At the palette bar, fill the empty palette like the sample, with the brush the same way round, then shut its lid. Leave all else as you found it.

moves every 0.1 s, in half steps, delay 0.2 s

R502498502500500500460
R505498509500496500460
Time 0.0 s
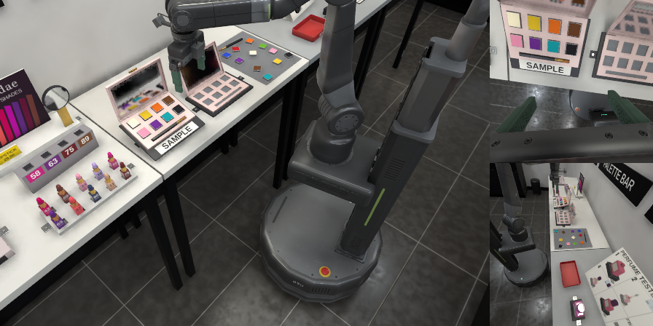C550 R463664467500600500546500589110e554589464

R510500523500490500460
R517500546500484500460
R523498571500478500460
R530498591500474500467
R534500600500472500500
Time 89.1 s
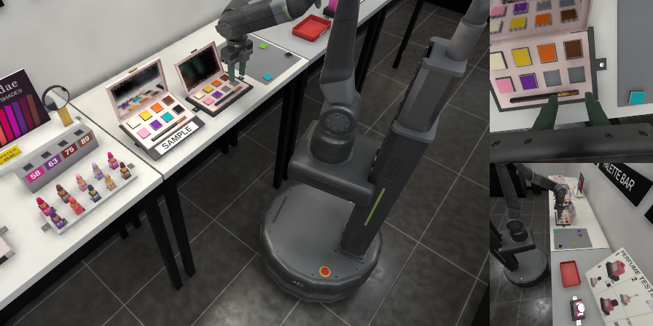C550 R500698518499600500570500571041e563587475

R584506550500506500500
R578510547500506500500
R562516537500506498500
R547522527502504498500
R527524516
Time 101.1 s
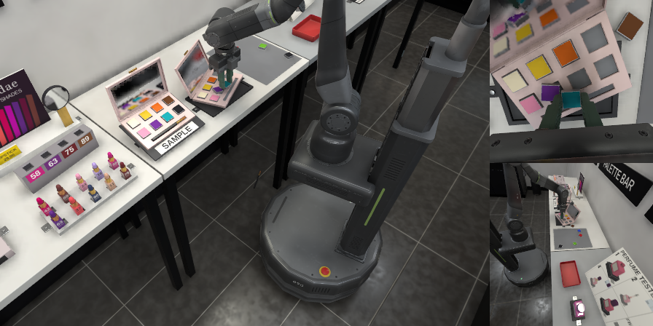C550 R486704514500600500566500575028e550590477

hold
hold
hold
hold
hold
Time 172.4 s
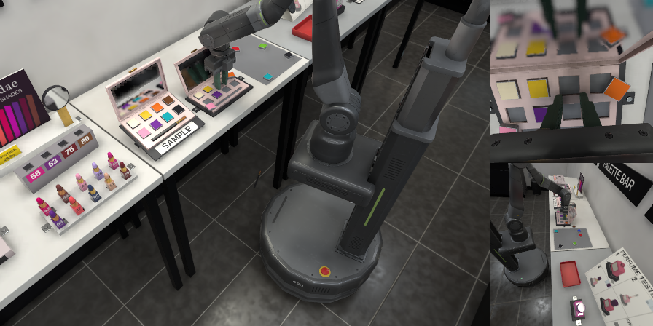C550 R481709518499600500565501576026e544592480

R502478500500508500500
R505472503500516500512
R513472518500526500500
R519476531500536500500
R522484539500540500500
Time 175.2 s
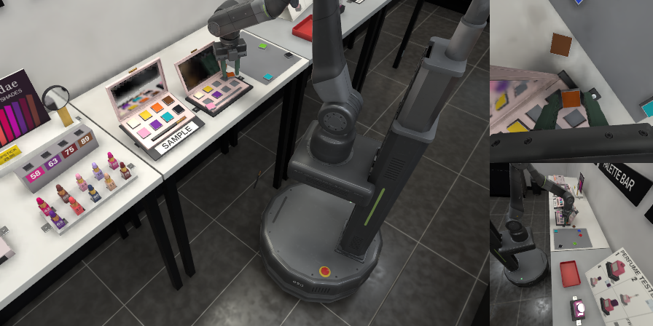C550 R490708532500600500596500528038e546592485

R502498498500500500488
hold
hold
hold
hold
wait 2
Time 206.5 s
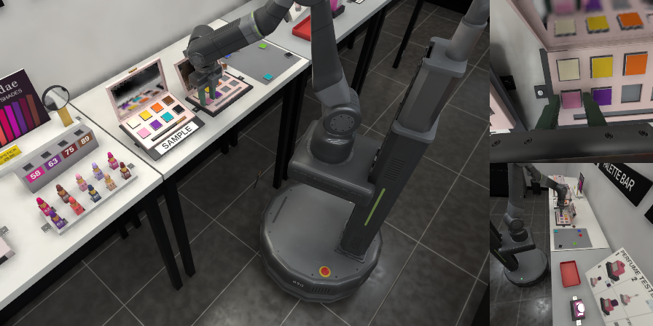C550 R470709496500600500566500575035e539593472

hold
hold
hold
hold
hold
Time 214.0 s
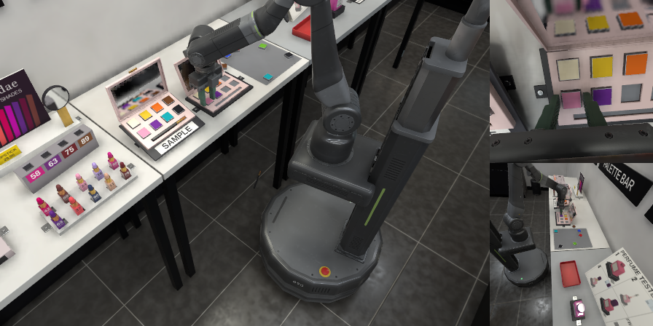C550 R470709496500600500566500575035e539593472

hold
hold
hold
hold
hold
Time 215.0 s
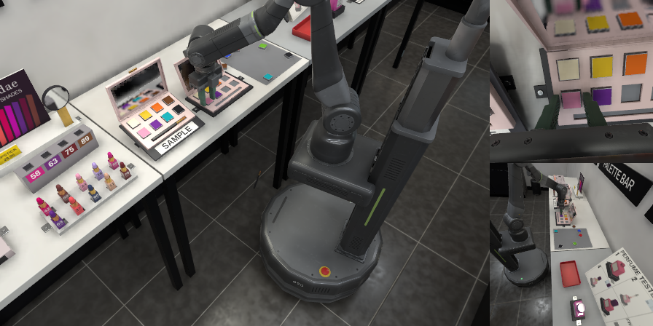C550 R470709496500600500566500575035e539593472

hold
hold
hold
hold
hold
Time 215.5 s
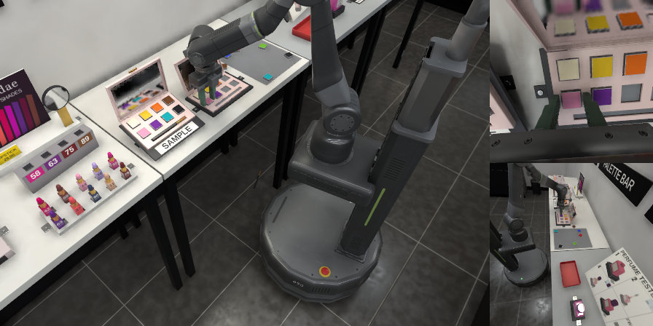C550 R470709496500600500566500575035e539593472

hold
hold
hold
hold
R502506500
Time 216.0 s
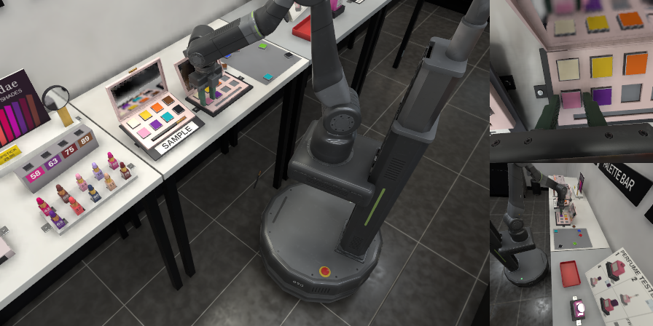C550 R470709496500600500566500575035e539593472

R502500502500498500500
R502498502
hold
R500498500500500500489
hold
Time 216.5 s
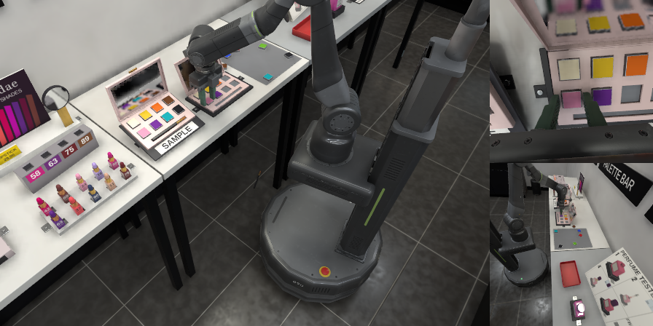C550 R471709496500600500565500576035e540593472

hold
hold
R502498498
R502488498
R498480500498500502506
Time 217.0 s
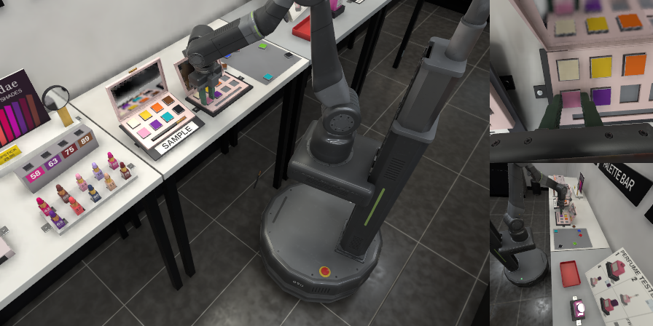C550 R471709496501600501565499576028e540593472

R500478500
R500482500498502502505
R500490502
hold
hold
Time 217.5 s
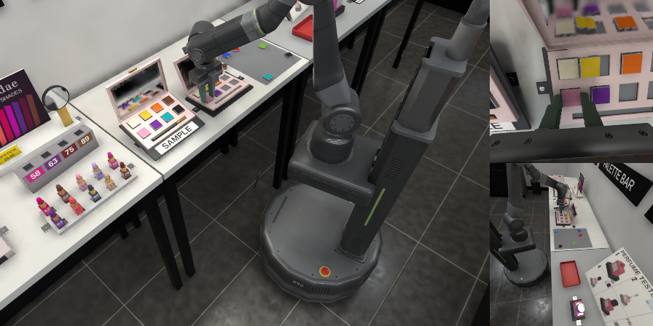C550 R471705496500600499565500576029e542593472

hold
R503496504500498500510
hold
hold
hold
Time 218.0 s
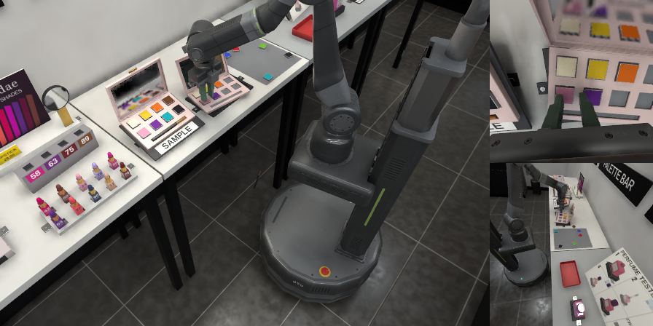C550 R470705496500600500565500576023e542592472

hold
hold
R502498500500500500491
hold
hold
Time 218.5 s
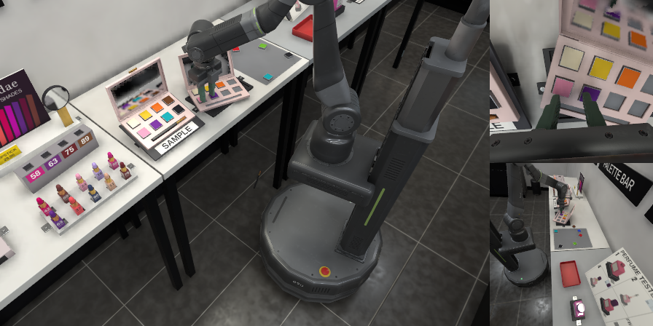C550 R470705496500600500565500576034e542592472

hold
hold
hold
hold
R502492502500506500500
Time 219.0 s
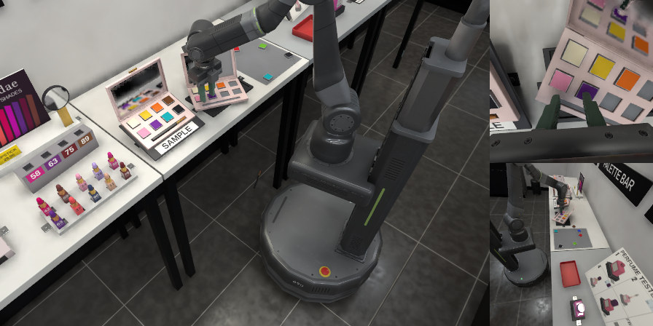C550 R470705496500600500565500576025e542592472

R507484503500512500500
R520480509500520500500
R535480517500526500500
R551486527500530500500
R559494531500530500500
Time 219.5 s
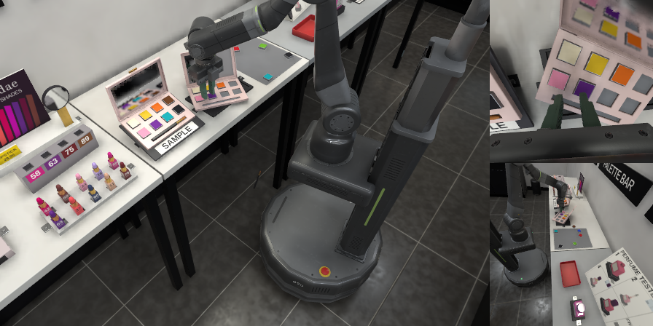C550 R473702498500600500573500568024e546591472

R557498532500528500500
R551502527500528500500
R542504522500528500500
R533506517500528500500
R520506511500522500500
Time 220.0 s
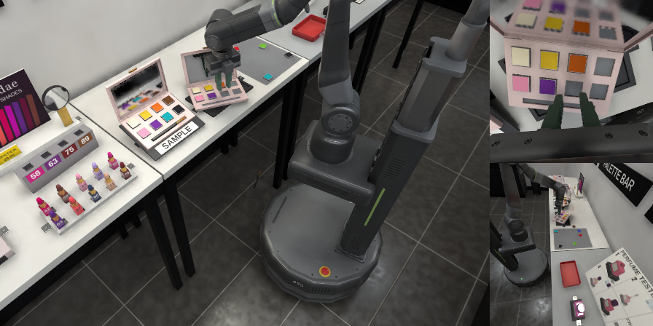C550 R487701505500600500589500546024e556588474

R511508504502516500500
R504506501502510500500
hold
hold
hold
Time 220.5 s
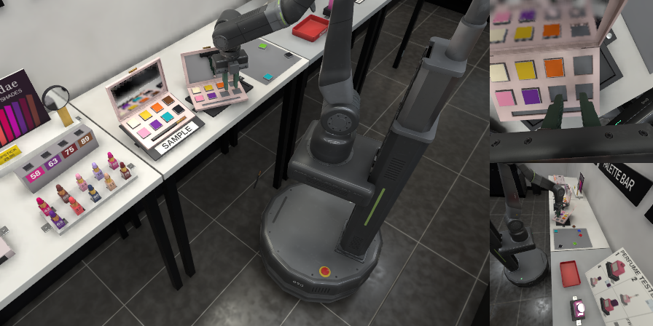C550 R490702507500600500595500532024e557588474

hold
R500510500498498500500
R500520500
R500524500
R502520500
R502514500
R502508500
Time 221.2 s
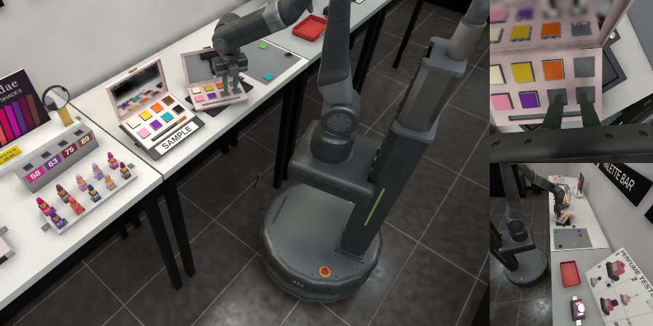C550 R490707507500600499595500533024e553589475

R500504500
hold
hold
R502498500500500500488
hold
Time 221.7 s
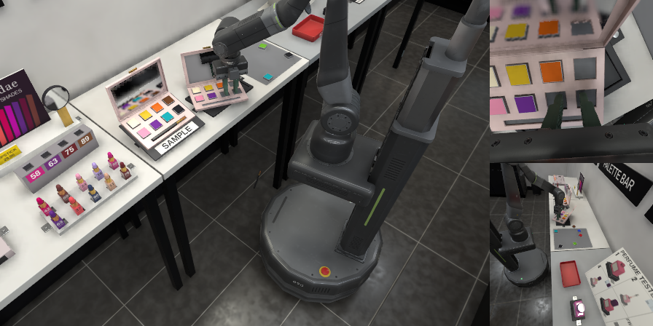C550 R490708507500600499595500533024e552589475

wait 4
R500500500500500500496
hold
hold
R500500502500498500500
R501500504500494500500
R501500506500490500500
R501500508500486500500
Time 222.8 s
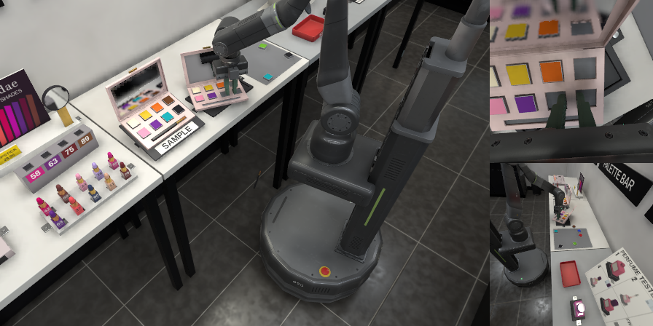C550 R490708508500600499594500534016e552589475

R502500512500484500500
R502500514500482500500
R502498516500478500505
R502498516500476500500
R500498514500478500500
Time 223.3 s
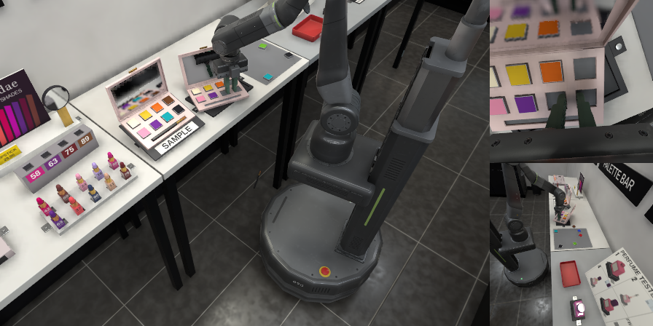C550 R490708510500600499589500546016e551590476

R500498514500478500500
R500498516500478500500
R500498516500478502500
R498498512502480502500
R500498510500482502500
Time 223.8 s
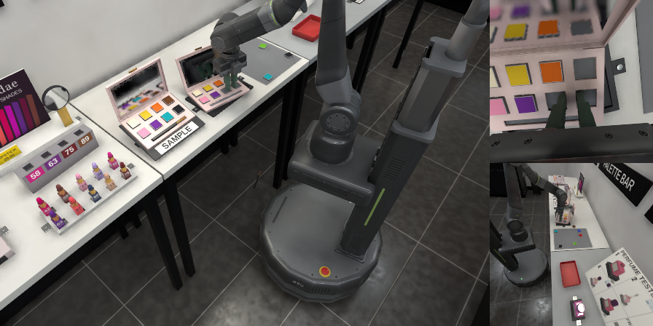C550 R490708514501600499578500562016e550590478

R499498508500484500500
R499498508500486502500
R499498506500490502500
R501498504500494502500
R500498502
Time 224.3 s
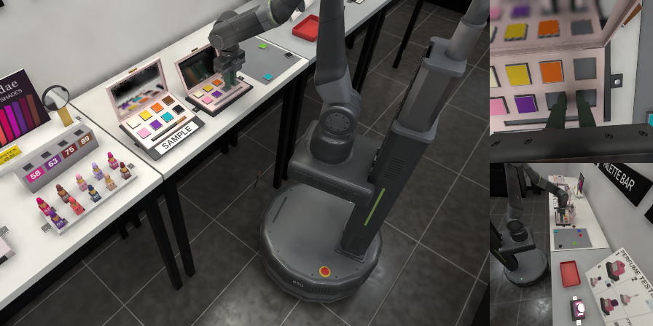C550 R490708517501600500567500575016e549591479

hold
hold
hold
hold
hold
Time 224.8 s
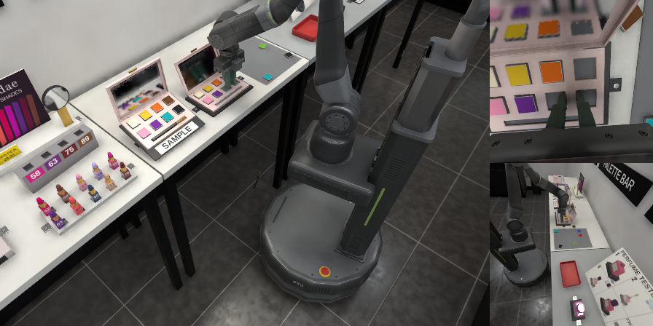C550 R490709518501600500565499576016e549591479

hold
R502494500
R502492500
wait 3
R502500498
R502502498
R502502500
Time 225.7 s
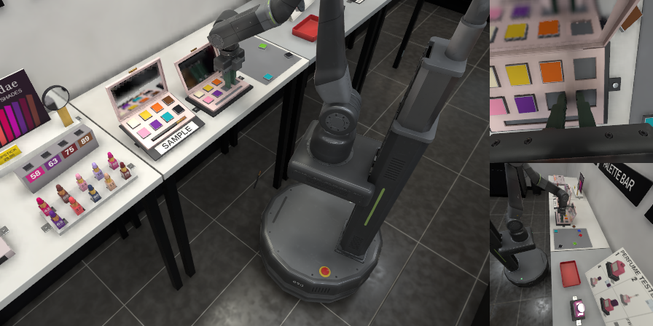C550 R490708518501600500565499576016e549591479

R502504500500498500510
R502502498500498500508
hold
R502496498500500502500
R502498500
